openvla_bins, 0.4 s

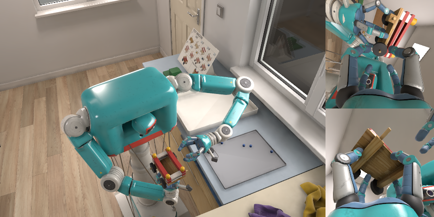R 25 256 1046, -7 -73 -68, -48 -57 67, 93, tips 0 -53 123, 39 0 123, 0 53 123, -41 0 124. L 94 192 1104, -88 36 -32, 42 24 -88, 56, tips 0 34 123, 34 0 123, 0 -35 123, -34 0 123. Base. Camera 1203, -6 -73 -68

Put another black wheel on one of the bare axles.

127 114 115 128 128 128 159 128 128 128 128 128 128 128 128 128 128 128 128 127 113 115 128 128 128 112 128 128 128 128 128 128 128 128 128 128 128 128 128 128 128
